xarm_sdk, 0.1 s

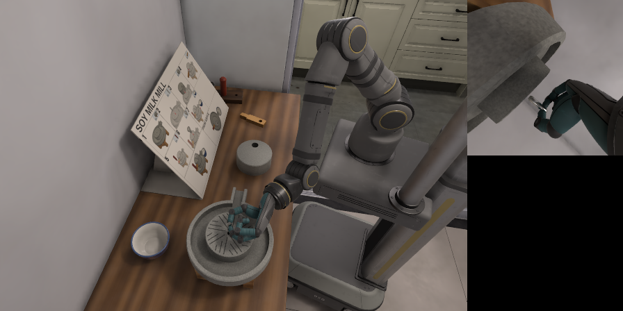R 315 475 164, 87 50 -6, -50 87 -3, 1, tips 15 28 90, 16 46 91, 5 38 54. Base. Camera 156 753 761, 29 -59 -75, -90 -43 -1
arm.set_servo_cartesian([314.6, 474.6, 163.7, -150.3, 86.3, -120.4])
arm.set_gripper_position(11)
arm.move_thumb(14.7, 28.4, 90.4)
arm.move_index(16.0, 46.4, 91.1)
arm.move_middle(5.4, 37.8, 54.1)
base.move(0.0, 0.0, 0.0)

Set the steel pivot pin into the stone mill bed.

arm.set_servo_cartesian([315.0, 475.0, 159.9, -139.6, 85.5, -109.8])
arm.set_gripper_position(0)
arm.move_thumb(15.0, 32.3, 89.0)
arm.move_index(16.6, 42.7, 89.1)
arm.move_middle(5.4, 37.8, 54.0)
base.move(0.1, -0.1, 0.0)
